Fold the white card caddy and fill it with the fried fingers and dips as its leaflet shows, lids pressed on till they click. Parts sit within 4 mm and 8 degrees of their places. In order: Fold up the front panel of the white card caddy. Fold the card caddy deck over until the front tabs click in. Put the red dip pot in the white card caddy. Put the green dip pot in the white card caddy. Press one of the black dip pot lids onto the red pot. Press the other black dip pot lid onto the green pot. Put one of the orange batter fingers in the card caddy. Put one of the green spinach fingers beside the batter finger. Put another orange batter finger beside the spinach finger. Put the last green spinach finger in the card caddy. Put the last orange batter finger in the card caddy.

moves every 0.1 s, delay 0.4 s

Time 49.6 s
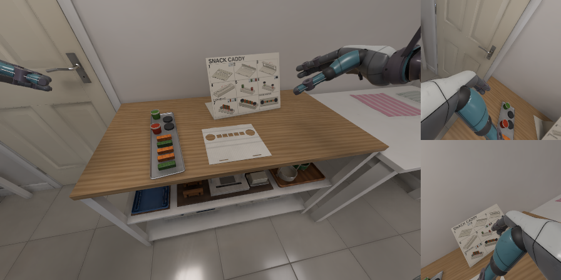C543 R567536356429557541544492589119t521486652i530630654m506630655e661586255 L395532336566558548571474435119t521513652i530370654m506370654e345579223

hold
R500498500 L500498500
R500492499e501492499 L500492499e500492499
R500484499e502484498 L500484499e500484497
R500477499e502476498 L500477499e500476496
R500474499e503472499 L500474499e500474498
R500470500e504468501 L500469500e500472501
R500471501500500500500e503470500 L500471500501500500500e500473501
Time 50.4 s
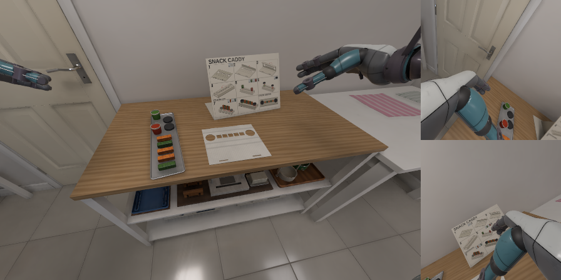C543 R566536356428557541544492589119t521486652i530630654m506630655e661586255 L395531337566558548571474435119t521513652i530370654m506370654e345580224

R501473501e502473500 L500473500e501475500
R500477500e501476498 L500477500e501477499
R500476499e502475499 L500476500e501475500
R500477500e502476499 L500478500e501477500
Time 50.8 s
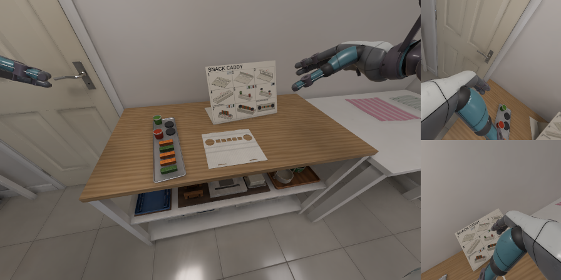C543 R566534358428557541544492589119t521486652i530630654m506630655e661585258 L395529339566558548571474434119t521513652i530370654m506370654e344579226

R500479500e501478499 L500479500e501478499
R500479500e501477499 L500478500e501477500
R500479500e501478498 L500479500e501478499
R500479500e501477498 L500479500e502478499
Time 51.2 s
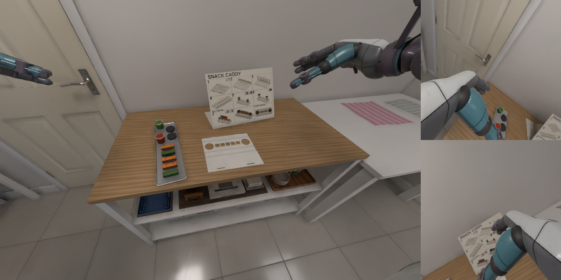C543 R565534360428557541544492589119t521486652i530630654m506630655e661583260 L394529341566558549571475434119t521513652i530370654m506370654e344579228

R500483501e500480497 L499483501e502480497
R500489501e499485496 L499489501499500500500e502483495
Re499492496 L500498501
L500501501
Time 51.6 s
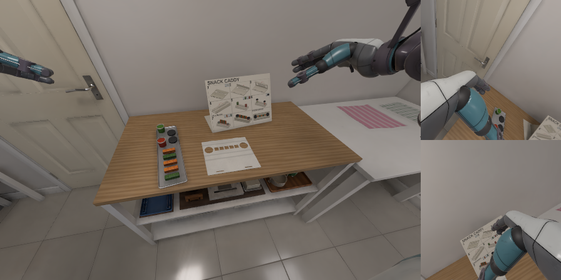C543 R565534363428557541544492589119t521486652i530630654m506630655e661583262 L394529343566558549571475434119t521513652i530370654m506370654e344579230

hold
hold
R500499500
hold
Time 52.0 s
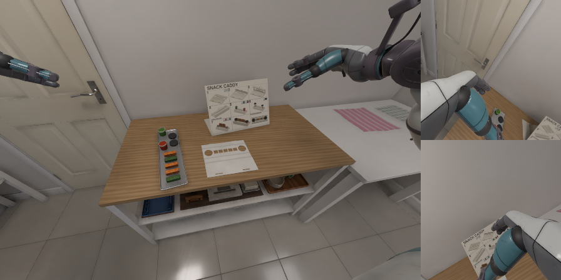C543 R564538365428557541544492589119t521486652i530630654m506630655e660584263 L393533346566558548571474434119t521513652i530370654m506370654e344580230

Lt518490503i501493497m500497500
Lt556457498i503479490m500483497
Lt574420477i506462476m500467491
Lt553394452i506461472m500455481
Lt505399442m501459476
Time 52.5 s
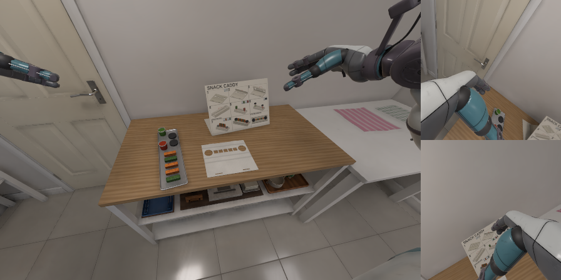C543 R564538365428557541544492589119t521486652i530630654m506630655e660584262 L393533346566558548571474434119t521513652i530370654m506370654e344580230

Lt478434460m501479485
Lt475469482i501493492m501489489
Lt487489494i501496496m500495495
Lt492495497i501493492
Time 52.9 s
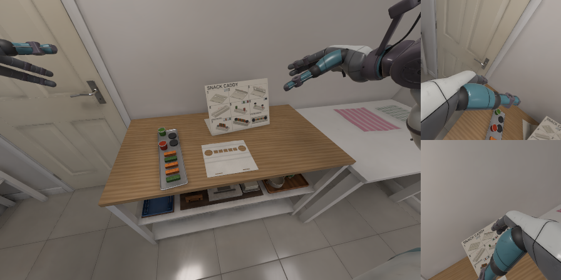C543 R564538365428557541544492589119t521486652i530630654m506630655e660584262 L393533346566558548571474435083t599441633i535339636m506337646e344579230

R499500500 Lt495497499
R498500500499499501500
R495500500498499503500 Li501497495m500500499
R492501499497498506500
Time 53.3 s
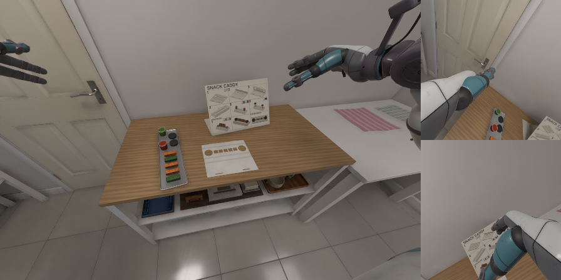C543 R564538365428557541544492589119t521486652i530630654m506630655e661584262 L393533346566558548571474434035t577375593i536329627m507312627e344580230

R489502498496497508500 Li500500499m500500499
R487502498495496509500e499502501
R484501497494495511500e500499501 Li500500499
R482501496493495514500e499500501 Li501495493
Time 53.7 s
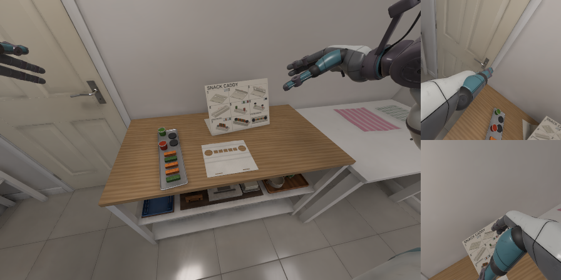C543 R563538365427556539544494590119t521486652i530630654m506630655e661583263 L393533346566558548571474434034t573372592i537326624m506310626e344580230

R480501496491494516500e498503502
R479500495489494518500e498503503
R478498495488494519500e498503503
R478497494486493521500e498504503
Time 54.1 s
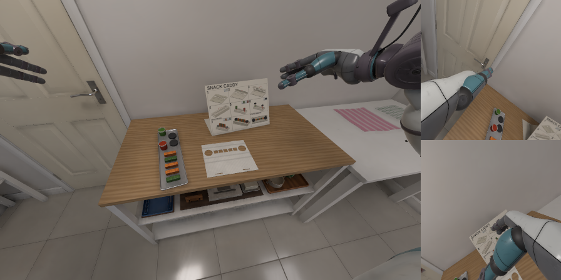C543 R557538364419549532539505592119t521486652i530630654m506630655e660584263 L393533346566558548571474434032t573372592i537329627m506310625e344580230

R478494494485493523500e497504503
R479493494483493525500e497505502
R480490496481494526500e497504503
R482489497478494527500e497504504
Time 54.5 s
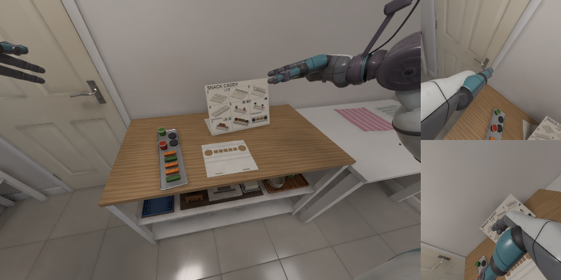C543 R548537361407531519528527592119t521486652i530630654m506630655e660585264 L393533346566558548571474434034t573372592i537326624m506310625e344579230

R485488499476494529500e496505504
R488486502474494530500e496506504
R491485505472495531500e496505504
R495485509469495531500e495505505
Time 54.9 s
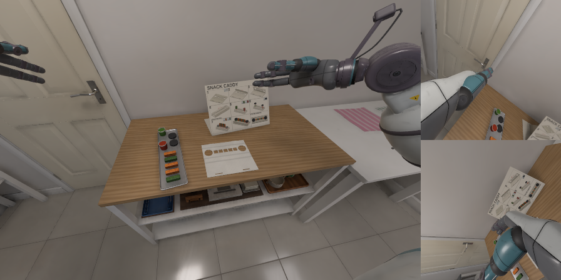C543 R539533358400500506505554584119t521486652i530630654m506630654e658586266 L393533346566558548571474434034t573372592i537326624m506310625e344579230

R498487514467495532500e495505505
R501488519466495532500e496505505
R504493524464495532500e496505505
R507497528462496532500e495505505
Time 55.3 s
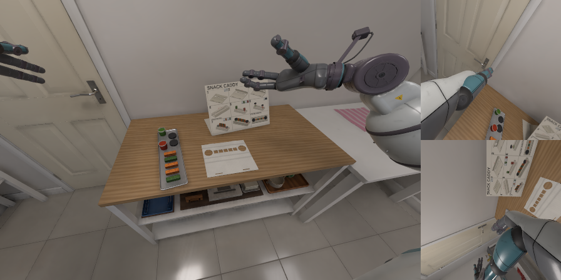C543 R534525359408461505471575559119t521486652i530630654m506630654e657587268 L393532346566558548571474434034t573372592i537326624m506310625e344579230

R510503533460496532500e495505505
R511509536459496532500e496505505
R512516539458496532500e496504505
R512524540457497531500
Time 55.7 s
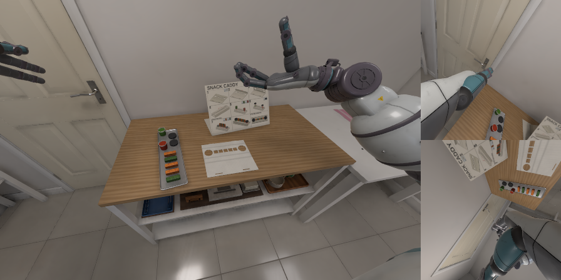C543 R535519367432431526434573518119t521486652i530630654m506630654e656589270 L393533346566558548571474434034t573372592i537326624m506310625e344579230

R512532541456497531500
R510539540455498531500
R508546538455498531500
R506553534455499530500
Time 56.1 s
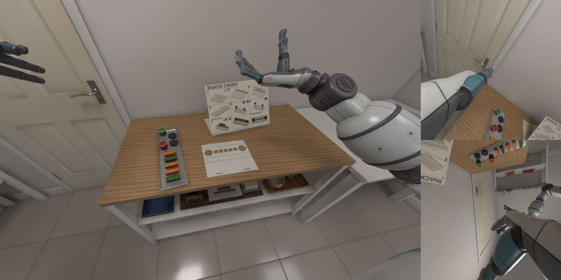C543 R540522383462433564408534481119t521486652i530630654m506630654e654590272 L393533346566558548571474434034t573372592i537326624m506310625e344579230

R504559530455500529500
R501562525455500528500e498500506
R499565519455501527500e497501506
R496567513456502526500
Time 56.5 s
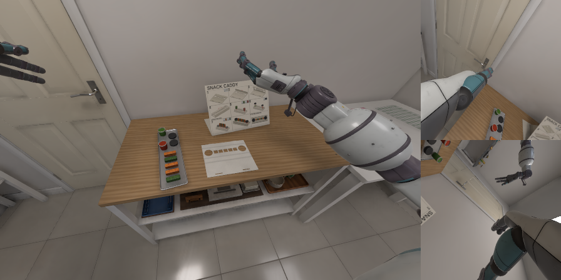C543 R546539401481473594407475474119t521486652i530630654m506630654e651593275 L393533346566558548571474434034t573372592i537326624m506310625e344579230

R495565508457503525500
R494562505459504523500
R493554503462504522500
R491547502464505521500e490507509
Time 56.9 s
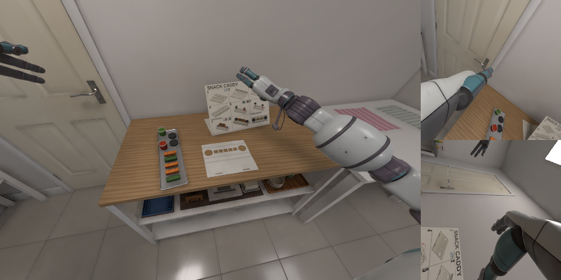C543 R546566412480528594427432505119t521486652i530630654m506630654e650594277 L393532346566558548571474435034t573372592i537326624m506310625e344579230

R489539501466505519500e489508510
R487533500469504518500e488508511
R486528498471503517500e488508512
R484524496472502516500
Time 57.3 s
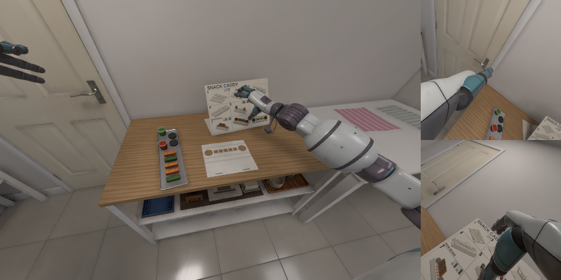C543 R544594414467567567454427551119t521486652i530630654m506630654e647595280 L393532346566558548571474434034t573372592i537326624m506310625e344579230

R483520495473501514500
R482516493475501513500
R482514492477501512500
R483511491478500511500e490504509
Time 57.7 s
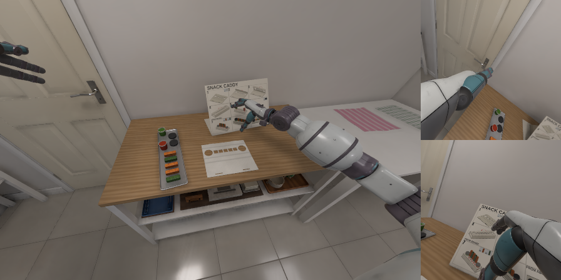C543 R538609412450579535475448582119t521486652i530630654m506630654e643599284 L393533346566558548571474434034t573372592i537326624m506310625e344579230

R483508491480500511500e491502509
R485505492482500510500e492501508
R485505491483499508500e492503508
R487502492485499507500e492502508
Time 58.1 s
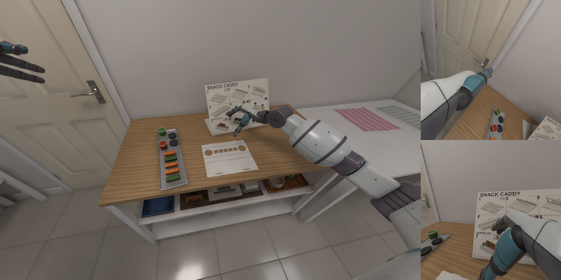C543 R530616408435575507484477596119t521486652i530630654m506630654e638601289 L393532346566558548571474434034t573372592i537326624m506310625e344579230

R488501493487499506500e493502507
R490500494489499505500e494501505
R492500495491499504500e495501505
R493499496493499504500e496500504
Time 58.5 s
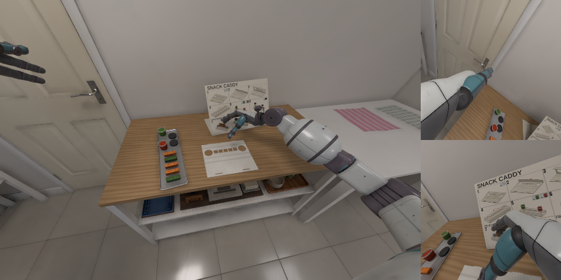C543 R523619404424564488485501599119t521486652i530630654m506630654e634602292 L393533346566558548571474434034t573372592i537326624m506310625e344579230

R495500497495499503500
R497499498497499502500
hold
hold
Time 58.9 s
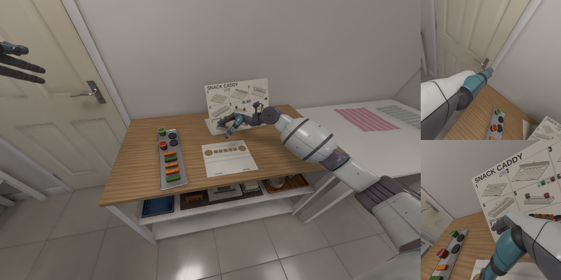C543 R518618401420556477483516597119t521486652i530630654m506630654e631603294 L393533346566558548571474434034t573372592i537326624m506310625e344579230

R500502500 L502501500
R500511500t500503501i500497501m500496500 L509506498500502503500
R500521500t500507501i500493501m500493500 L519513497500505505500
R501527500t500510501i500490501m500490500 L531521495501509508500
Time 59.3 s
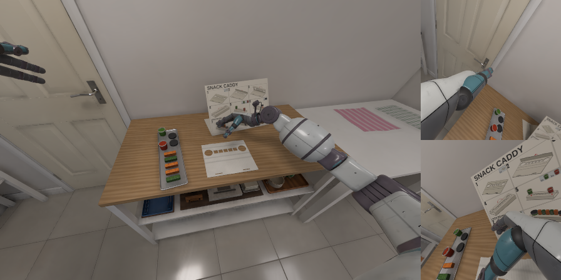C543 R517618400419552473481521596119t521486652i530630654m506630654e630603295 L393533346566558548571474434034t573372592i537326624m506310625e344580230

R500526500t500511500i500490500m500489500 L540527494501512511500
R500517500t500510500i500490500m500489500 L546530493501513513500
Rt500510500i500490500m500489500 L548531493501514513500
R500500500t500511500i500489500m500489500 L548532492501514513500
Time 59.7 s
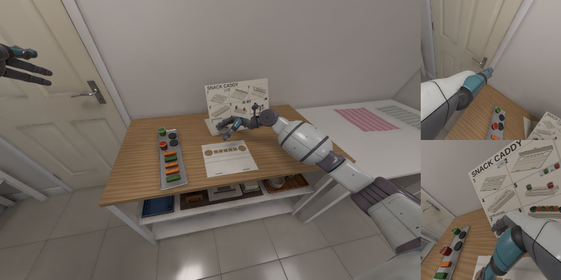C543 R517624400419552473481521596113t522491653i530624655m506625654e630605295 L398536345565561545569477431034t573372592i537326624m506310625e344580230

Rt500511500i500489500m500489500 L548532492501514512500
Rt500512500i500489500m500489500 L548532492501514512500
Rt500511500i500489500m500489500 L548532492501514513500
Rt500510500i500489500m500489500 L549532492501515513500
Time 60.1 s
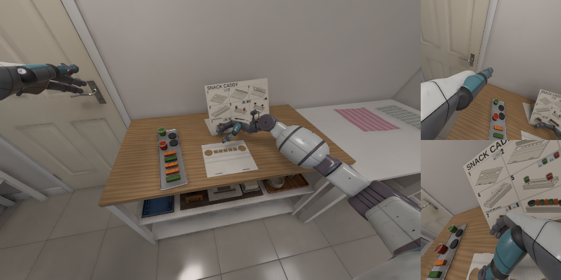C543 R517629400419552473481521596087t522504653i530611655m506611654e628608293 L416549341560572535558491419034t573372592i537326624m506310625e346584231

Rt500509500i500489500m500489500 L549532492501515513500
Rt500508500i500494500m500495500 L549533492501514513500
Rt500502500i500496500m500496500 L548533491501514513500
Rt500502500 L549532491501514512500
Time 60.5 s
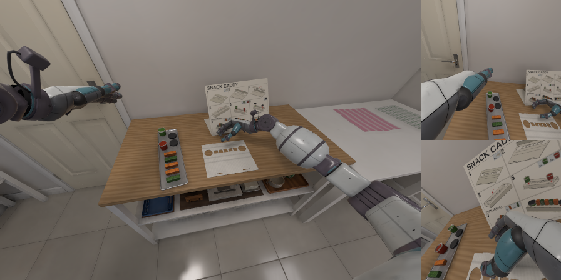C543 R517630400419552473481521596059t522518653i530597655m506598655e629608293 L435563338552582525542501409034t573372592i537326624m506310625e350589236

Ri500497500 L549532492501514512500e520510528
Rt500508499i500494499m500497499 L549532492501514513500e522509530
Rt500502500i500501500m500499500 L549533491501514513500e525509531
Ri500502500 L549532491501513513500e528511530
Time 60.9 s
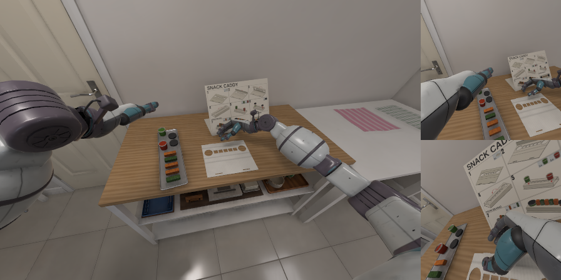C543 R517630400419552473481521596043t522525653i530589655m506590654e628608293 L455576334540590517522509403034t573372592i537326624m506310625e356594246

L548534491501513512500e529512528
Rm500501500 L545534492501512511500e529512524
L543537492501511510500e529514521
L540537492501509508500e528515516
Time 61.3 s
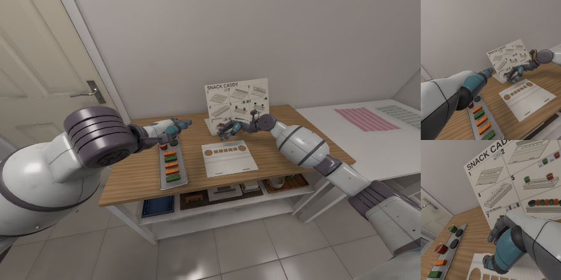C543 R517629400419552473481521596037t522529653i530586655m506587654e629608293 L474590330525596512500512401034t573372592i537326624m506310625e366598258

L538538492501508507500e527517512
L536539493501507505500e525517508
L534540493500506504500e523518504
L530541494500504503500e522519500
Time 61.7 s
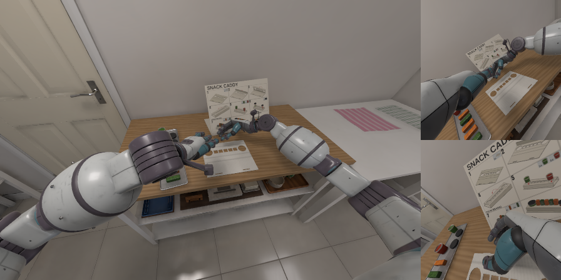C543 R517629400419552473481521596040t521528653i530588655m506588654e629608293 L492604327511599510482512402034t573372592i537326624m506310625e378603269

L528541494501503502500e520520497
L526542494e518521494
L524542495500501500500e517520492
L520537496e514517491
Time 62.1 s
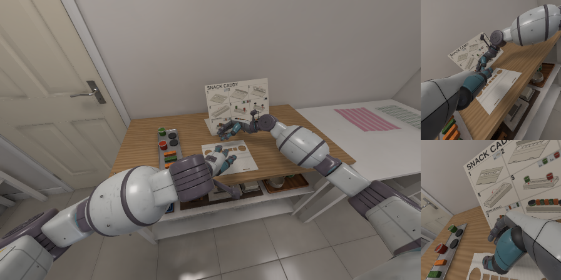C543 R517629400419552473481521596040t521528653i530588655m506588654e629608293 L506621325504599509473510404034t573372592i537326624m506310625e389610273

L516531497e511514492
L509518497
hold
L500500500
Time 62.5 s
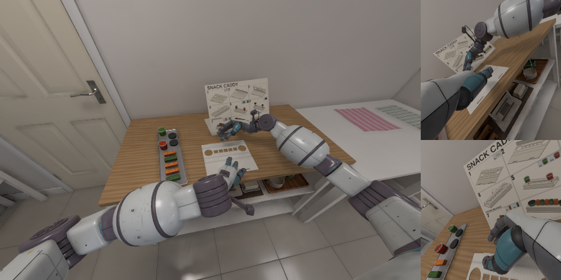C543 R517629400419552473481521596040t521528653i530588655m506588654e629608293 L517637323503599510471510405034t573372592i537326624m506310625e397618271

hold
R501502500 L500502500
R503510500500501500500 L500511501
R505518499 L500522502500501500500
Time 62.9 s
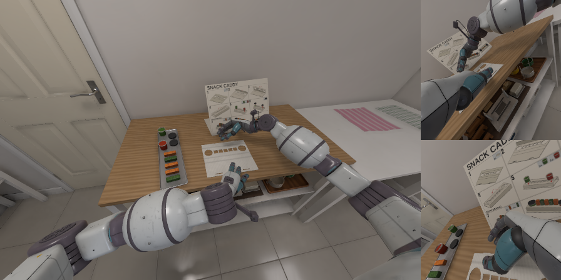C543 R517629400419552473481521596040t521528653i530588655m506588654e629608293 L520644322503599510471510405034t573372592i537326624m506310625e400622269

R506521497500501500500 L500527502
R506518495 L499526502500501500500e496504491
R505512490 L499524501e496503492
R503504487 L499523500e498504492
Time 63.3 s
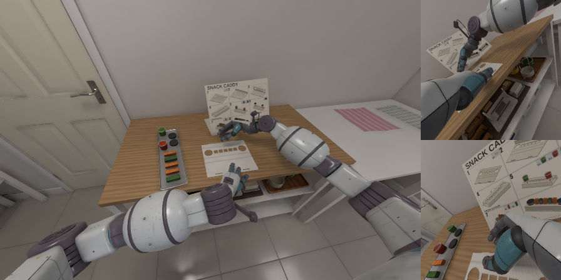C543 R517632400419552474482521596040t521528653i530588655m506588654e629608293 L520647322503599510471510405034t573372592i537326624m506310625e400622268

R502501491 L499520499i500499498m500502503e500504495
Rm500494499 Lm500506507
R499498499m500490498 Li500504504m500507510
R499492498499500500500m499489498 Li500505504m500509511
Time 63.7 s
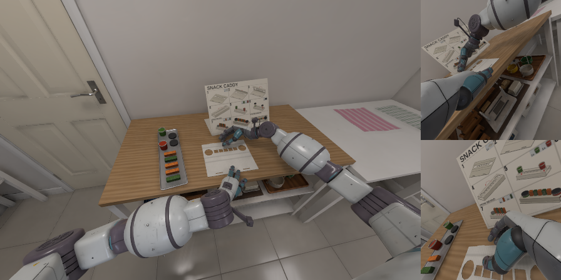C543 R520638397418552475483520596041t521528653i530588655m506591655e630610289 L520655323504599513469514406038t573372592i538323620m506306620e398624265

R500485496502500501500m499488497 Lm500510512
R501481493506500501500m500487497 Li500504502m500510512
R501479490509499501500m500485497 Li499503501m500509511
R502476487510499502500m500484496e517490488 Lm500510512
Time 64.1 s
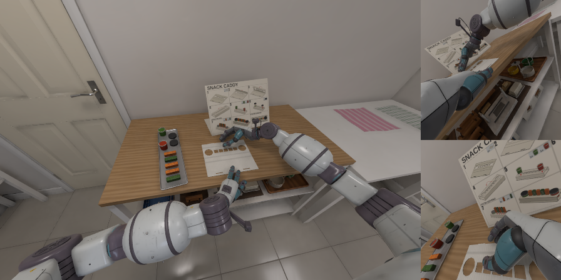C543 R520637396418552475483520597043t521528653i530588655m506595656e632610288 L520657323506598517470518406039t573372592i538321618m506305619e397626261

R503476483508500502500m500483496e519488487 Lm500511513
R503476480506500502500m500483495 Li499503503m500512514
R503478478504499501500m500483495 Li499503504m500512515
R504480476m500483494 Lm500513516
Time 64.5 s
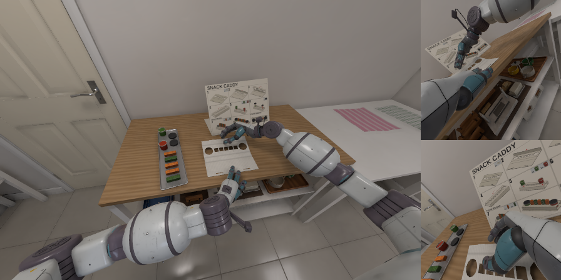C543 R520628394418553481483509598043t521528653i530588655m506594656e635608285 L520657323505598517470518406039t573372592i538322616m506304618e397626261

R505483475m500485495 Li499503505m500514516
R504486477498500499500m500491497 Lm500515517
R500491493496500494500m500508503 Li499503505m501516518
R495500510494499488500m500512504 Li499504506m501518519
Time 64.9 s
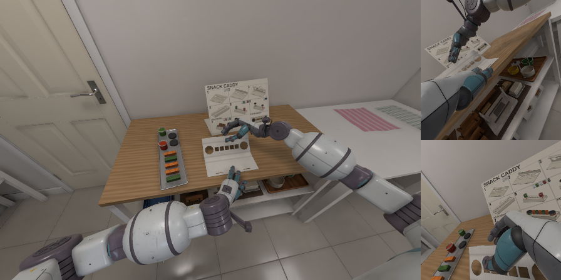C543 R521618386417553486483498599040t521528653i530588655m506588655e642603280 L520657323505598517469518406039t573372592i538322616m506305618e397626262

R491504521495498484500 Li499503505m501519520
R491506522497498482500m500505501 Li499504505m501520521
R494505517499499484500 Li499503504m501521521
R495505514500499487500 Lm501522521
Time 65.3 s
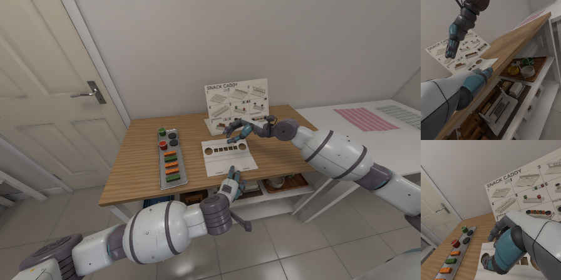C543 R522613380420557485483503599036t522528653i530588655m506580652e648596278 L520657324505598517470518406038t573372592i538322618m506305620e397626262

R495508514500498487500 Lm501522521
R493509517499498485500 Lm501523522
R492510521497497483500 Li499502502m502523522
R492510522495497483500t500502500i500498500m500499500 Li499501501m502524522
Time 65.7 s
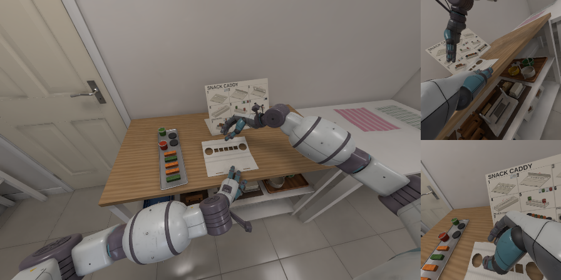C543 R520616387434573481483511598040t522528653i530588655m506588654e641595290 L520656324506598518469519407037t573372592i538323620m506307622e397626262

R492511522493496483500t500506500i500494500m500495500
R493512521492496483500t500509500m500492500 Lm502525523
R493513518492496482500t500505500i500494500m500494500
R495515514493495482500t500504500i500494500m500495500 Li498500500m502526524
